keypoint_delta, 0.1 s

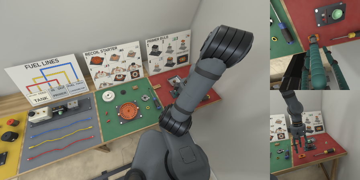R 297 686 351, 0 100 1, 65 0 76, 64. Camera 771, 0 84 54, 100 0 0

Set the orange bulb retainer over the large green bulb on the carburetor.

R499526497500499498500501498
